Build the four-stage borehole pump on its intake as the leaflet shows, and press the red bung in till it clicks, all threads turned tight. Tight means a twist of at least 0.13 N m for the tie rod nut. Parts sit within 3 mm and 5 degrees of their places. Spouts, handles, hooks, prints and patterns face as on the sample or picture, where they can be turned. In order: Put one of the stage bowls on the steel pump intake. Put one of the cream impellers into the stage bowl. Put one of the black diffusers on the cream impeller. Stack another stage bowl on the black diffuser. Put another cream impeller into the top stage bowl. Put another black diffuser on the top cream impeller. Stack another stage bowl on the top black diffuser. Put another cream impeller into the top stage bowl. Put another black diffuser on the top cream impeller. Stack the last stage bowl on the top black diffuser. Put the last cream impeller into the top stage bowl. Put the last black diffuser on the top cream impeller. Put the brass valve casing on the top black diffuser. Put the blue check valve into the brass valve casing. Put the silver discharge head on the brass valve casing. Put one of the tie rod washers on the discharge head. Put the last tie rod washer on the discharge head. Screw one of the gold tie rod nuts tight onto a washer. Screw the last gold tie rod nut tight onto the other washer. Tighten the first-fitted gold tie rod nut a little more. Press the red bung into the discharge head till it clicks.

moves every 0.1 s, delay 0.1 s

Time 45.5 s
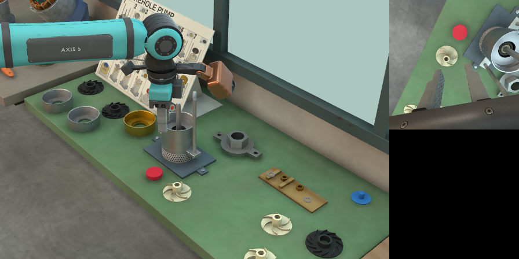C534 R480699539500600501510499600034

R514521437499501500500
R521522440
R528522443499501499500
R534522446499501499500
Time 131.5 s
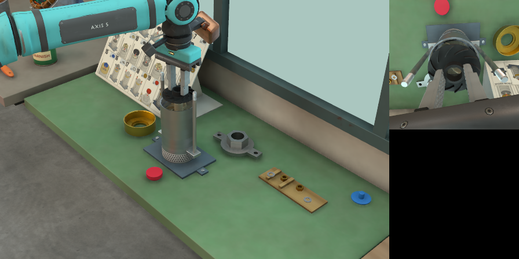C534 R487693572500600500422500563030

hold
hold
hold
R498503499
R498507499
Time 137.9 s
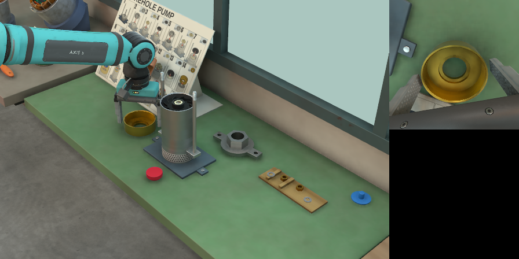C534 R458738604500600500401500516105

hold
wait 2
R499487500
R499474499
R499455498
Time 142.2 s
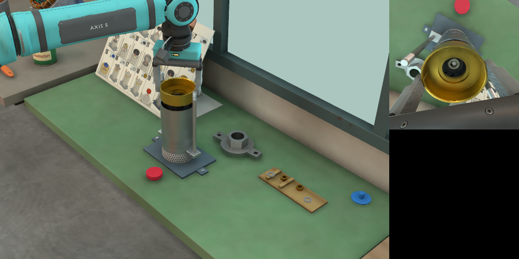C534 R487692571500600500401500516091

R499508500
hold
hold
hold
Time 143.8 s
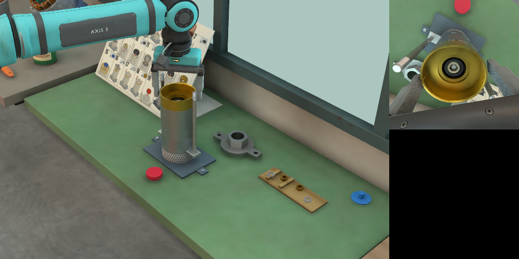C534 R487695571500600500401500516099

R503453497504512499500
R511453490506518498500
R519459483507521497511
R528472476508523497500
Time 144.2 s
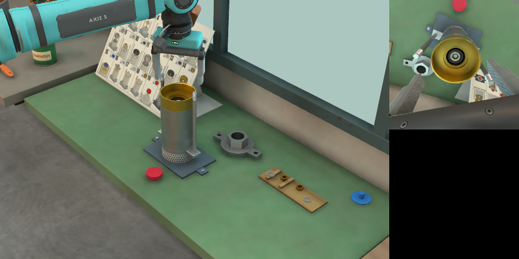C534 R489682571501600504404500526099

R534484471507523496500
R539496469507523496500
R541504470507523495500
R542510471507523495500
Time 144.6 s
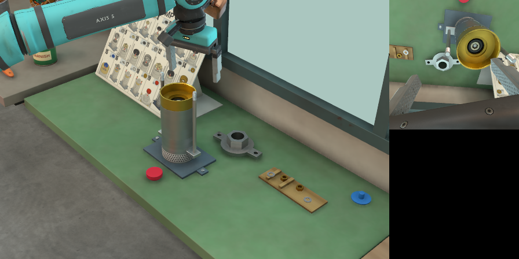C534 R500675562507599511414500551110

R542514472506523494500
R543516474505523494500
R543518475505523493500
R544519477505523493500
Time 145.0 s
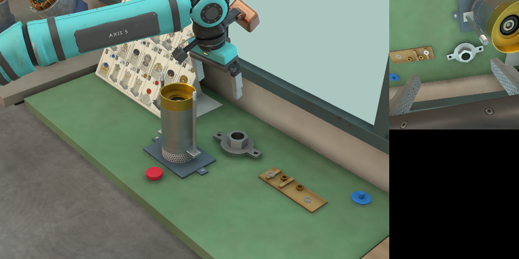C534 R514679553516597516431500572110

R544519477504523492500
R544521478504523492500
R544522479503523492500
R544522480503523491500
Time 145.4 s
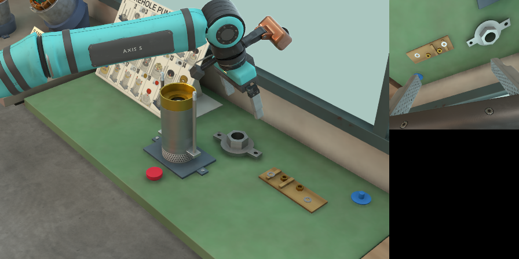C534 R529686545528595515452500588110

R544522481502523491500
R544522482502523491500
R544522482501523491500
R545523482500523491500
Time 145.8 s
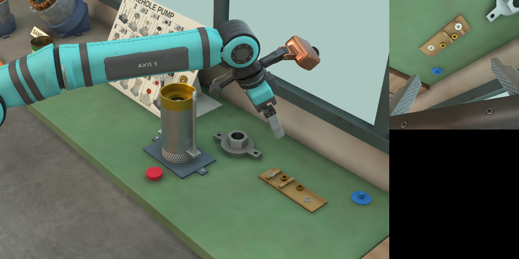C534 R545694538539591510477500597110

R545523482500523491500
R544524482499523491500
R543524483499523491500
R543525483498523491500
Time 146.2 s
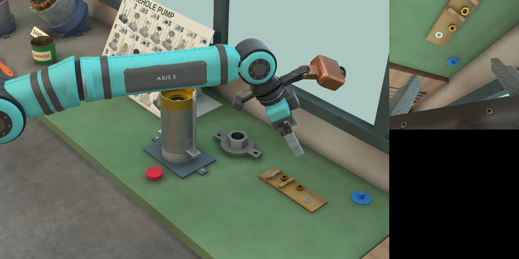C534 R560703532549587498504500600110

R542526484497523491500
R542527484497523491500
R540527485497522492500
R536525486497520493500
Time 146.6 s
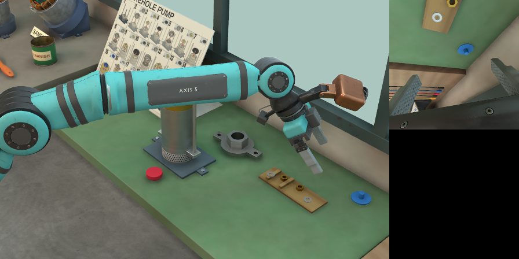C534 R575712527554582483530500595110

R531523488496518494500
R524520490496516494500
R520518492496514495500
R517516493497512496500
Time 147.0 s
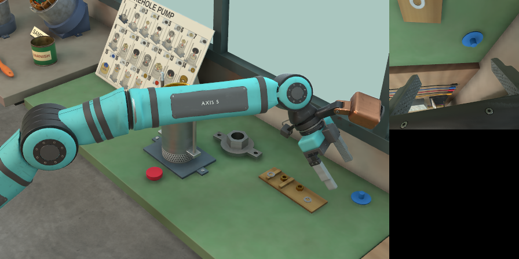C534 R586720522555577468550500586110

R515517494497511496500
R513518494497511496500
R511519494497511497500
R508518495497510497500
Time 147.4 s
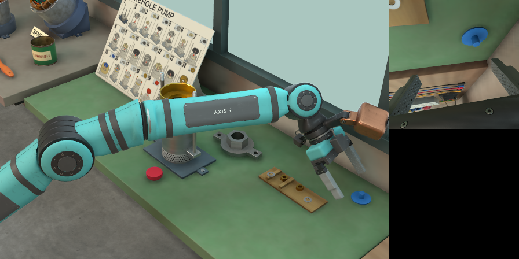C534 R592727520553574458562500579110

R505516496498509498500
R501510498498506498500
hold
hold
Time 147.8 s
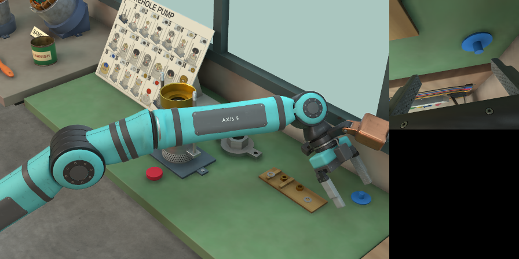C534 R594733519550571451570500572110

hold
R499499500
hold
R499502500
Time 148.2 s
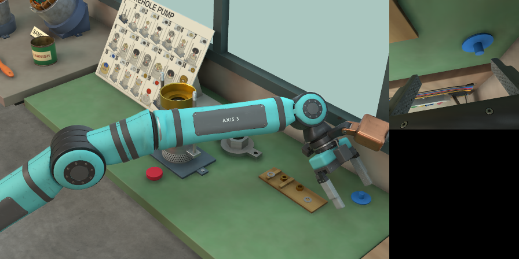C534 R594733519550571450570500571110

R499508501
R499513501
R499516501
R499512501
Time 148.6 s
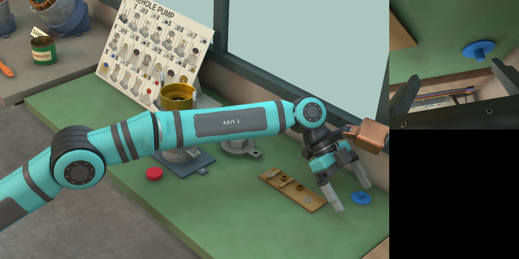C534 R595736519550571450570500571110

R498507500
hold
R498499500
R498498500501500500460
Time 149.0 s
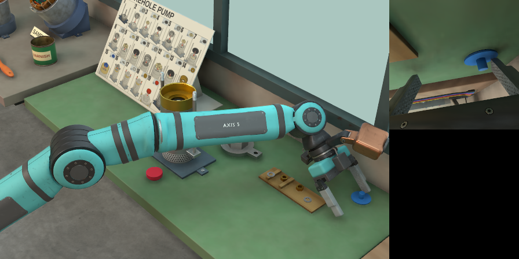C534 R595739519550570450570500571110

R499498500500500500460
R499498500500500500460
R499498500500500500460
R498498500500500500460
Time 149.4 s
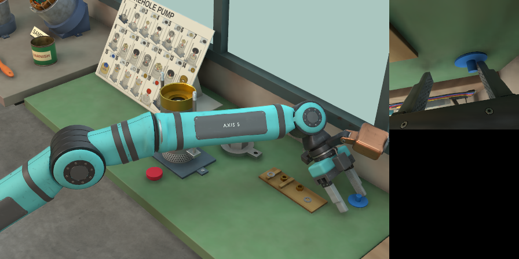C534 R595739519550571450570500571069

R498498500500500500460
R498498500500500500471
hold
hold
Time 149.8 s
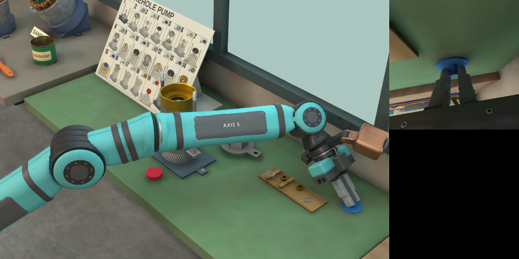C534 R594739519550571450570500571013

hold
R499498500500500500496
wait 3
R498490501500499499500
R496482502500498499500
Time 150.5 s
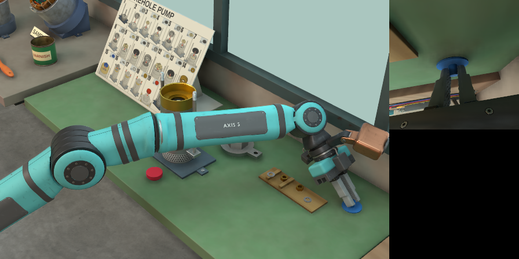C534 R595739519550571450570500571013

R490475505500494500500
R485474507500491500500
R481474509500489500500
R478475511500488500500
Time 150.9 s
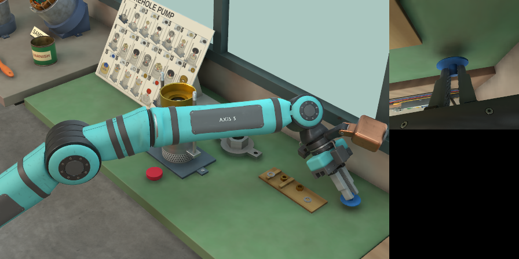C534 R593734520553571453567501575013

R472472515501485500500
R465467519501481500500
R459462522501478500500
R455460523501477500500
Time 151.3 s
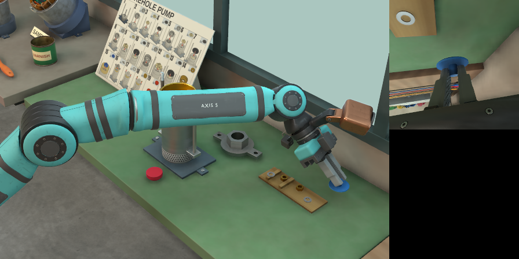C534 R585725525560571462553501585013

R454461524500477500500
R454462525500476500500
R453462525501476500500
R452463525501476500500
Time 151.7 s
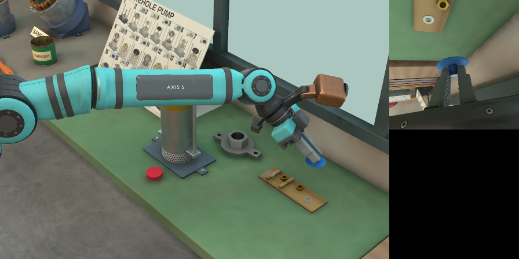C534 R570713532568571479529501596013

R451463525501476500500
R450464525501476500500
R450464526500476500500
R449465526500476500500
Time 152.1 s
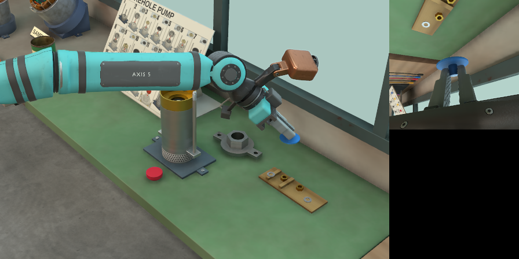C534 R554701541571571498502500600013

R449466526500476501500
R448467526501476501500
R447468526501476501500
R446469526501476500500
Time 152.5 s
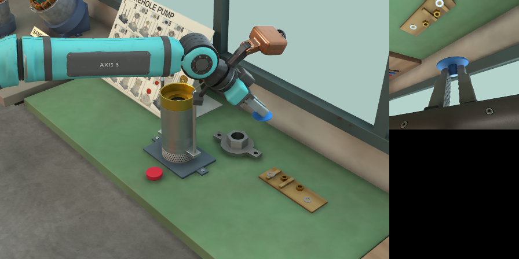C534 R538690549569571517475501597013

R445471527501476500500
R444473527501476500500
R443475527500476501500
R442479527500476501500
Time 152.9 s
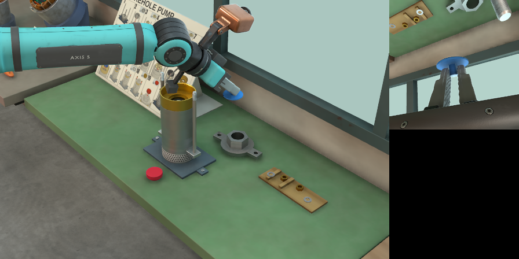C534 R520681558562570535450501586013

R440484528500475501500
R440492528501475501500
R445507526501476501500
R454521521500478501500
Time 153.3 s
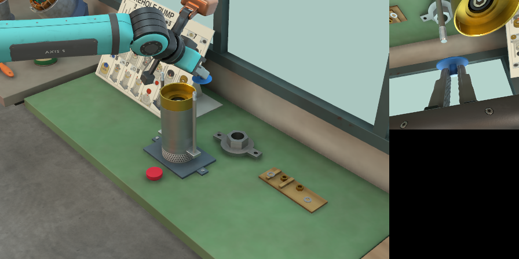C534 R501675567550571551428501569013

R468527514500482501500
R482526508500486501500
R491517504
hold
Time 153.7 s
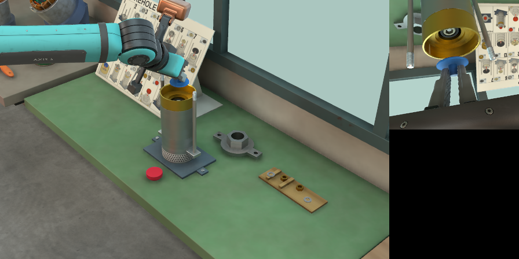C534 R489683572537571560414501552013

R498502500
R498499500500499500500
R499499500
hold
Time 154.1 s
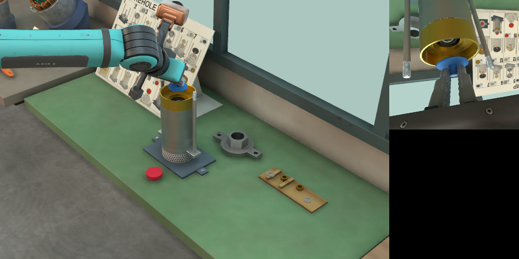C534 R488685572535571562413500549013

hold
R499503500
R499508500
R499516500
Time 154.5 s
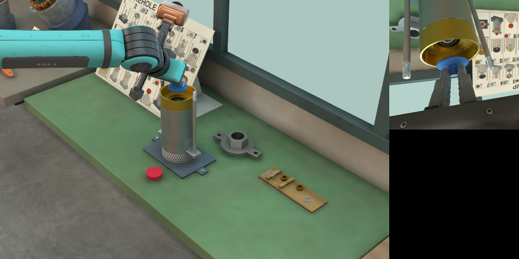C534 R488686573534571562413500548013

R499521500
R498520499
R498517499
R498510500
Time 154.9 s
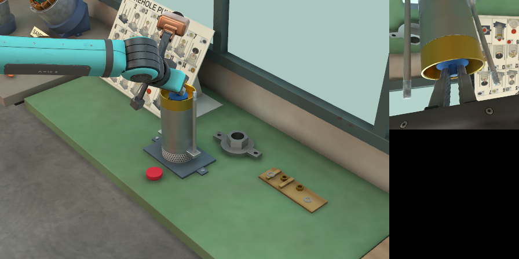C534 R488693572534571562413500548013

R498507500
hold
R499501500
hold
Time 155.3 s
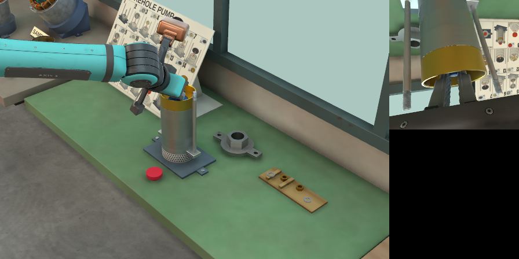C534 R488695572534571562412500548013

hold
hold
R499499500500500500510
R499499500500500500507
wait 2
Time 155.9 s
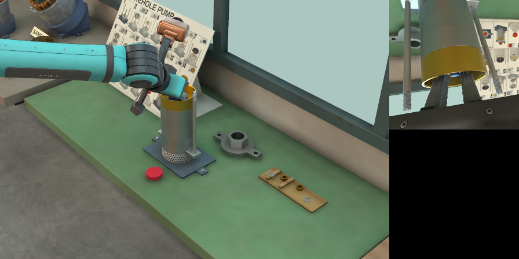C534 R488696572534571562412500548020

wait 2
R499486500
R499472500499500500500
R499454501496496502500
R501444501493491504500
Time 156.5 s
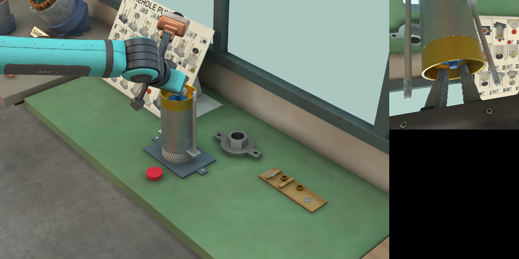C534 R488691572534571562412500548020

R510442504489487505500
R522448506487484506540
R536471510485483505540
R547496513484482505540
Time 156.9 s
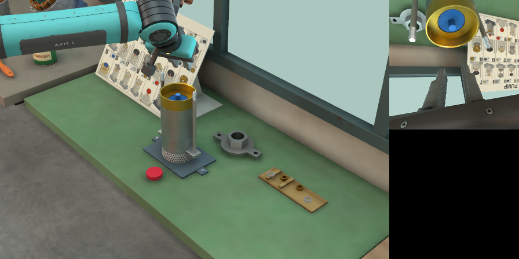C534 R492673574521580556406500535035

R550521514484482504523
R548538513484482504500
R543548511484482503500
R538554509483482502500
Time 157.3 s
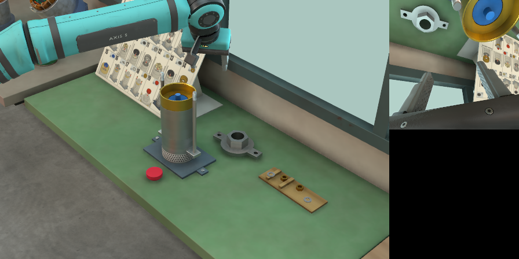C534 R509679578507590543401500515069

R534558507483482501500
R530561506483482500500
R525563505483483499500
R521564504483483498500
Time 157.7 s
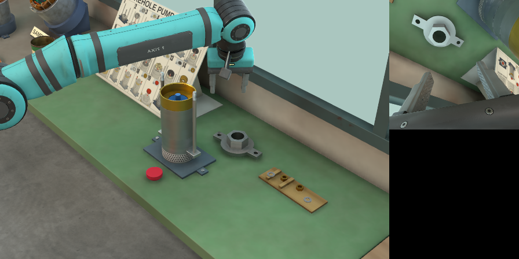C534 R521699580499597525400500494069

R517564501484483497500
R513561500485483497500
R508551499488486497500
R503537499491490497500
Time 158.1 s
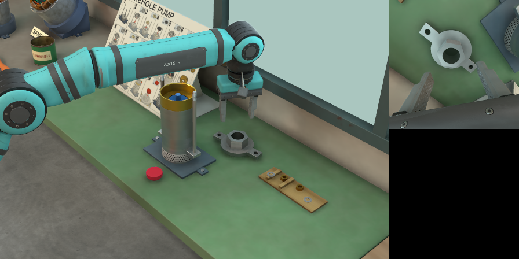C534 R527721581498600507403500474069

R500521499494494498500
hold
R499502500
hold
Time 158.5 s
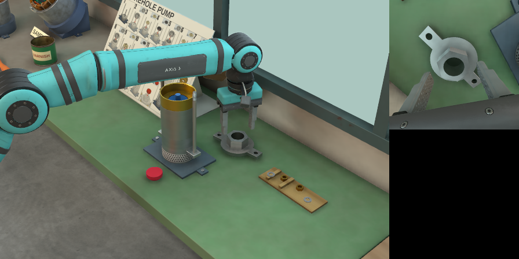C534 R527728581500600500405500468069

hold
hold
R499504501
R499511501
R499516501
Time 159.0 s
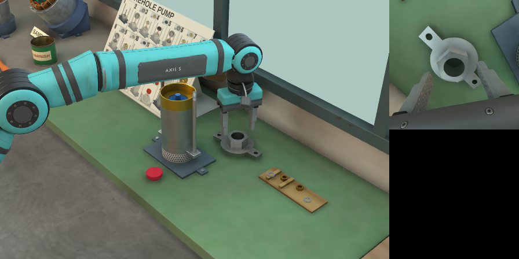C534 R527729581500600500405500468069

R499517501
R499515501
R498513500
R498508500
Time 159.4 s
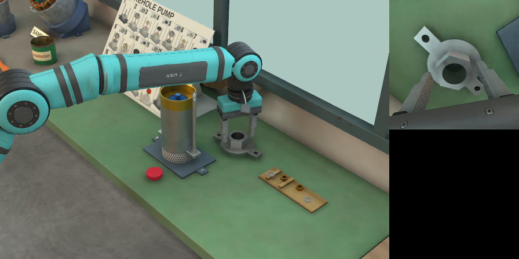C534 R527735581500600500405500468069

hold
hold
R499499500500500500472
hold
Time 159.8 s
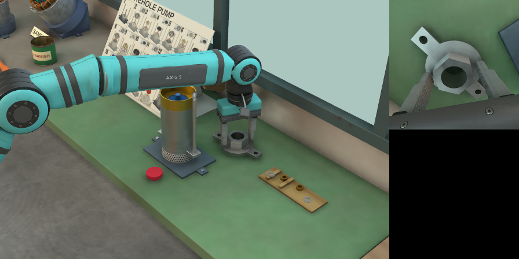C534 R527737581500600500405500468065

hold
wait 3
R499487500
R499474500
R498454500500501500500
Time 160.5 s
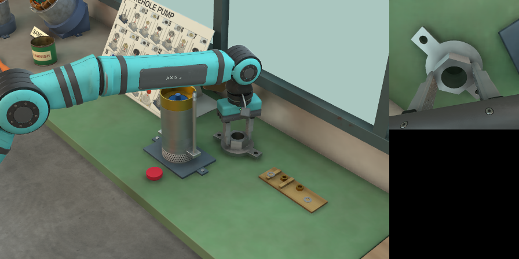C534 R527737581500600500405500467052

R497438500500502500500
R496428500500503500500
R494426499500503499500
R490427498500503499500
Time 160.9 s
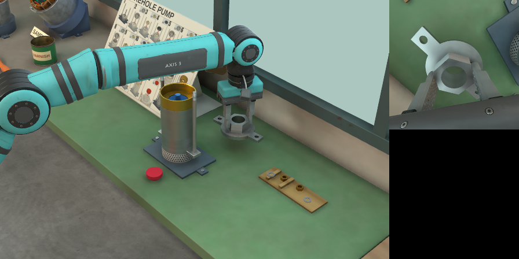C534 R527720581499600500405499469052

R485429497500503499500
R479431496500503500500
R473434495500503500500
R465438493500504500500
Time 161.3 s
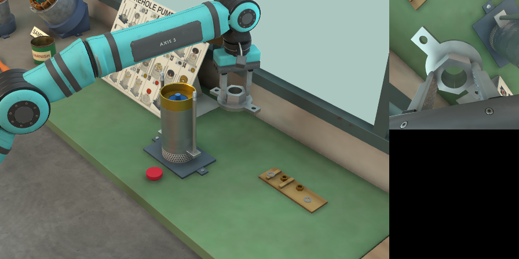C534 R523697580500600500404500473052

R458444491
R449452489500503500500
R443462487500503500500
R439476486500504500500
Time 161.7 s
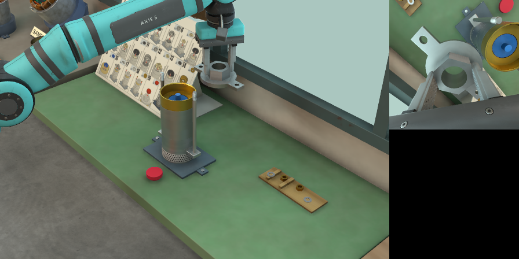C534 R511679577500600500403500476052

R440488486
R451500489500503500500
R465506493
R481506497
